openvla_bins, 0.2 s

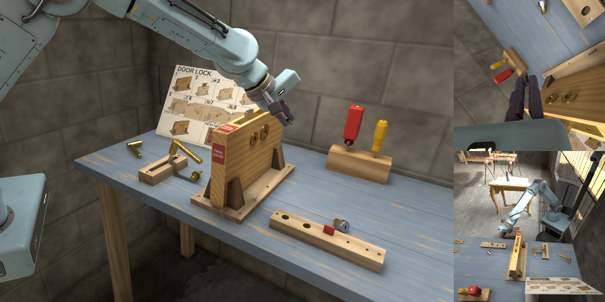R 136 -74 715, 62 65 45, -73 68 4, 8. Base. Camera 486, 5 -91 -42

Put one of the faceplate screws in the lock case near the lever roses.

125 112 145 149 139 141 0 128 128 128
